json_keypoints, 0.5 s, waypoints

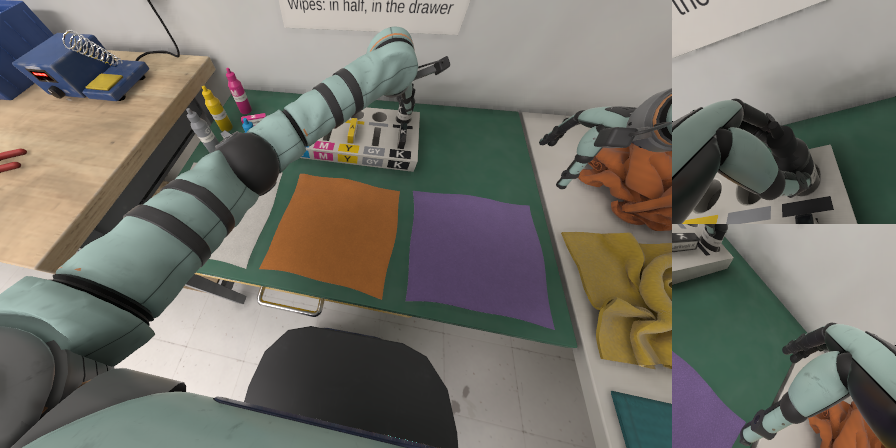R 520 -292 941, 0 0 -100, 100 0 0, 81, tips 13 -8 104, 18 86 105, 3 86 106. L 733 -56 878, 14 -41 -90, -96 -29 -2, 28, tips 13 -16 104, 18 -57 105, 4 -58 105. Base. Head 10 48. Camera 198 12 1239, 45 12 -89, 17 -98 -5
{"right": {"points": [519.6, -291.3, 1061.4, 469.3, -291.7, 941.4, 569.9, -291.6, 941.3], "thumb": [13.2, -7.7, 104.1], "index": [17.8, 86.3, 105.2], "middle": [3.2, 86.1, 105.5]}, "left": {"points": [715.9, -6.6, 985.8, 709.6, -63.3, 877.5, 756.0, -49.4, 878.4], "thumb": [12.8, -16.5, 104.5], "index": [18.0, -57.2, 105.3], "middle": [3.7, -57.7, 104.8]}, "base": [0.0, 0.0, 0.000], "head": [0.174, 0.839]}

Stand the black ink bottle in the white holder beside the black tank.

{"right": {"points": [519.7, -291.0, 1061.5, 469.4, -291.6, 941.5, 569.8, -291.5, 941.4], "thumb": [13.2, -7.7, 104.5], "index": [17.7, 86.4, 105.5], "middle": [3.3, 86.4, 105.5]}, "left": {"points": [715.8, -6.6, 985.3, 705.7, -64.5, 877.0, 759.7, -48.3, 877.9], "thumb": [12.8, -11.5, 104.7], "index": [18.2, -62.4, 105.6], "middle": [3.6, -62.8, 105.2]}}
